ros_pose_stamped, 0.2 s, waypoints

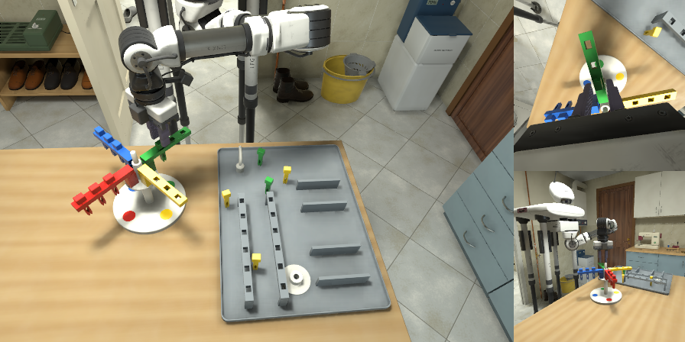R 595 -104 200, 0 -1 -100, 72 70 -1, 26. Base. Camera 1158 36 761, -62 11 -78, 10 99 5
pose: {position: {x: 0.5951, y: -0.1044, z: 0.2004}, orientation: {x: -0.390, y: -0.921, z: 0.003, w: 0.001}}
gripper: {position: 0.0257}
base: {forward: 0.0000, left: 0.0000, turn_left: 0.000}

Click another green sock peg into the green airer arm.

pose: {position: {x: 0.5925, y: -0.0786, z: 0.2164}, orientation: {x: -0.426, y: -0.905, z: 0.003, w: 0.001}}
base: {forward: 0.0000, left: 0.0001, turn_left: 0.000}
